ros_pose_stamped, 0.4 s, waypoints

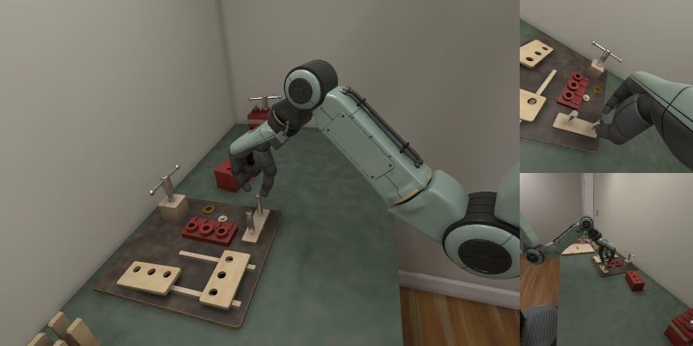R 607 -141 927, 0 0 -100, 98 -22 0, 11, tips 20 35 148, 21 78 150, 8 52 90, -13 48 80. Base. Camera 398 342 1302, 31 -78 -54, -94 -32 -9
pose: {position: {x: 0.6074, y: -0.1409, z: 0.9270}, orientation: {x: -0.781, y: -0.624, z: 0.001, w: 0.000}}
gripper: {position: 0.0113}
thumb: {thumb_x: 0.0195, thumb_y: 0.0346, thumb_z: 0.1484}
index: {index_x: 0.0210, index_y: 0.0775, index_z: 0.1497}
middle: {middle_x: 0.0079, middle_y: 0.0524, middle_z: 0.0899}
ring: {ring_x: -0.0134, ring_y: 0.0484, ring_z: 0.0796}
base: {forward: 0.0000, left: 0.0000, turn_left: 0.000}

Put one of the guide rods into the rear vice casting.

pose: {position: {x: 0.6044, y: -0.1429, z: 0.8919}, orientation: {x: -0.781, y: -0.624, z: 0.000, w: 0.000}}
thumb: {thumb_x: 0.0197, thumb_y: 0.0350, thumb_z: 0.1485}
index: {index_x: 0.0209, index_y: 0.0778, index_z: 0.1497}
middle: {middle_x: 0.0079, middle_y: 0.0520, middle_z: 0.0900}
ring: {ring_x: -0.0139, ring_y: 0.0483, ring_z: 0.0803}
base: {forward: -0.0001, left: 0.0000, turn_left: 0.000}
